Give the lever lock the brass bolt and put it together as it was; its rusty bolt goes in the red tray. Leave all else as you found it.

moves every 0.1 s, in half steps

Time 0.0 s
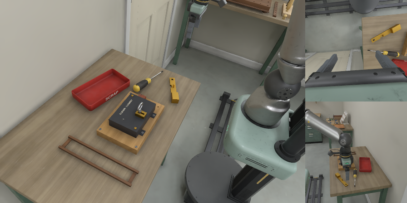C546 R557612473500600500458500409110e610522407

R500500500500500500460
R493500485500506500460
R480502462500516500460
R467504436500522500460
R459506418500524500460
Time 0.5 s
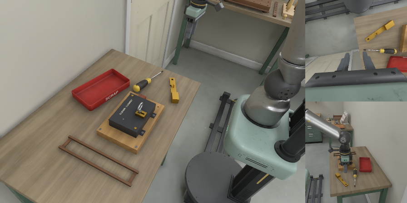C546 R551613463500600500447500415027e612521405

R455506410500526500478
R456506409500526500500
R455506410500524500500
R453508409500524500500
R453508409499524502500
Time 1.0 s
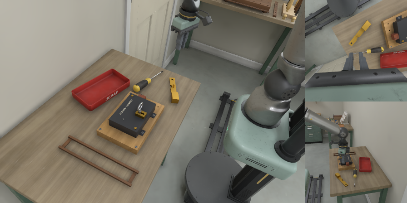C546 R539615438500600501428501431015e613520401

R456508409499524502500
R458506410498526499500
R455508410498526499500
R453510409500524500500
R455508410499524502500
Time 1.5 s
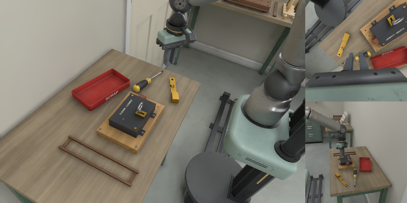C546 R526617412500600501414501449015e608522396

R455510410499524502500
R455510410500524500500
R453512409500524500500e461514461
R453512409499524502500
R455512410499526502500
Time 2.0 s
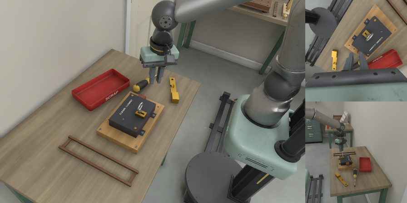C546 R514620387500600500404500471015e598525387

R455514413500526500500
R455518410500524500500
R457520412499524502500
R461524422499524502500
R469528440500524500500
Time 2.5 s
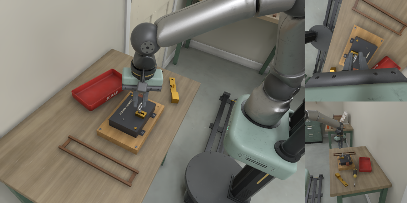C546 R502626364500600500400500495015e586532376

R482522463500518500500
R493510485
hold
hold
R502502501
R502520501
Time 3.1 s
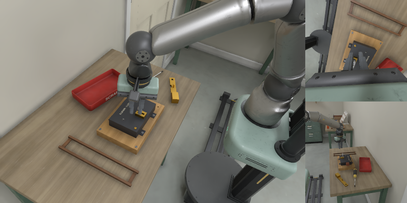C546 R501628361500600500400500500015e584535373

R503544499
R506568499
R506578499
R503568499
R502548501
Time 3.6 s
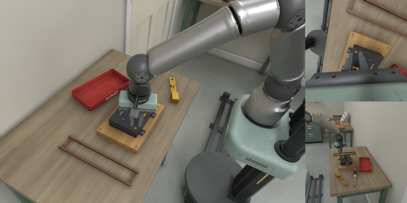C546 R502645361500600500400500500015e578539370

R502524501
R500508500
hold
hold
R500504500
R500510500
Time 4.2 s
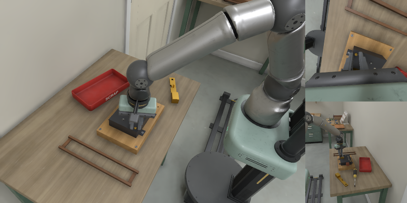C546 R502648361500600500400500500015e577540370

hold
hold
R500500500
hold
R500500500500500500485
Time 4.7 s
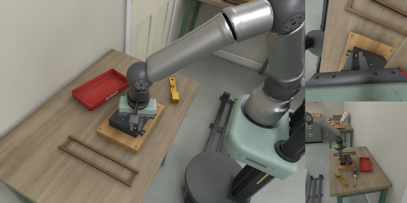C546 R502649361500600500400500500011e577541370

R500500500
hold
hold
R500500500500492500500
R500500500500456500500
R500500500499418502500
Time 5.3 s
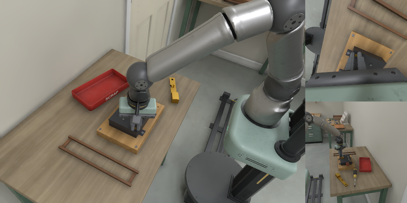C546 R502649361500600500401500486008e576541371

R500500500499402502500
R500500500500398500500
R500500500501398498500
R500500500501396498500
R500500500500398500500
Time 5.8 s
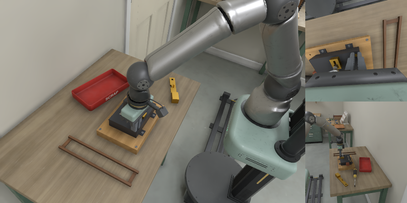C546 R502649361500600500456500410008e574540379

R500500500500398500500
R500500500500398500500
R500500500500398500500
R500500500500398500500
R500500500500398500500e492504522
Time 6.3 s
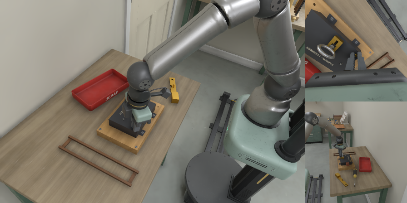C546 R502649361500600500550500413008e572540387

R500500500500398500500
R500500500500396500500
R500500500500396500500
R500500500500398500500
R500500500500398500500
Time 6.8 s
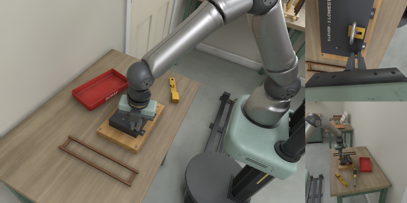C546 R502649361500600500600500494008e570541394

R500500500500398500500
R500500500500398500500
R500500500500398500500
R500500500500398500500
R500500500500398500500
